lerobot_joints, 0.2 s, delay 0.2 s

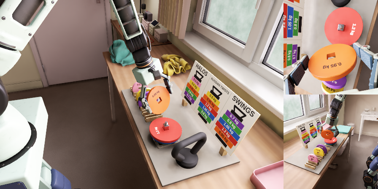R joints -24 41 12 110 -61 27 -29, 512 230 908, 35 -9 -93, -85 -44 -28, 118. Torso joints 427. Base. Camera 251 -375 1421, 23 77 -59, 96 -28 2
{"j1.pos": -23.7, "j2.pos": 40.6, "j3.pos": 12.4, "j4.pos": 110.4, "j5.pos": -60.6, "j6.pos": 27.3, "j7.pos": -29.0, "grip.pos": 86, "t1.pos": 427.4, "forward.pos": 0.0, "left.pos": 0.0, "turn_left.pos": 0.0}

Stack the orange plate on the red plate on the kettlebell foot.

{"j1.pos": -39.7, "j2.pos": 40.4, "j3.pos": -2.2, "j4.pos": 117.8, "j5.pos": -88.5, "j6.pos": 26.3, "j7.pos": -5.9, "grip.pos": 76, "t1.pos": 427.8, "forward.pos": 0.0, "left.pos": 0.0, "turn_left.pos": 0.0}
